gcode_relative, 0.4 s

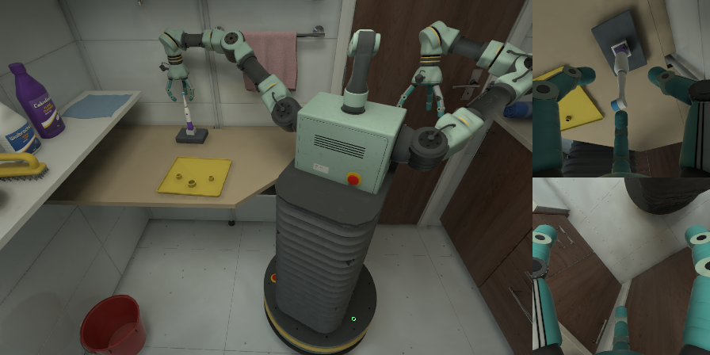R 334 -170 289, -24 -17 -96, 63 72 -29, 142, tips 0 -82 147, 71 41 147, -71 41 147. L 114 796 228, 0 -1 -100, 85 52 0, 67, tips 0 42 147, 35 -21 147, -36 -21 147. Base. Camera -754 -175 768, 65 40 -64, 51 -86 -2

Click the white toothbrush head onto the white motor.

T2 G91 G1 X-2.3 Y-18.8 Z62.2 A0.0 B0.0 C0.0 S70.3
